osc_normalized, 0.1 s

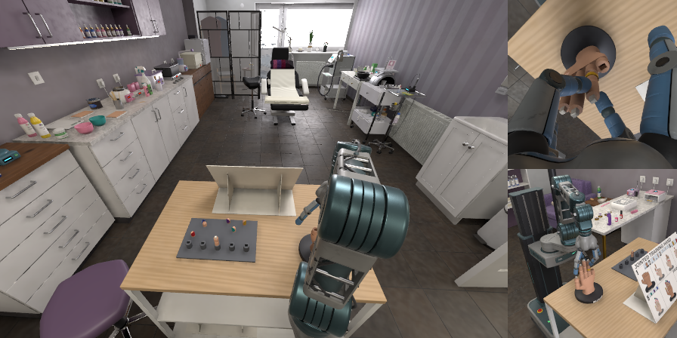R 493 -29 211, 0 0 -100, 98 22 0, 12, tips 0 -15 156, 99 0 156, 0 16 156, -97 0 156. Base. Camera 27 173 752, 80 9 -59, 11 -99 0

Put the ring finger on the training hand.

[-0.001, 0.000, -0.004, 0.000, 0.000, 0.000, 1.00, 0.000, 0.000, 0.000, 0.000, 0.000, 0.000, 0.000, 0.000, 0.000, 0.000, 0.000, 0.000, 0.000, 0.000, 0.000]
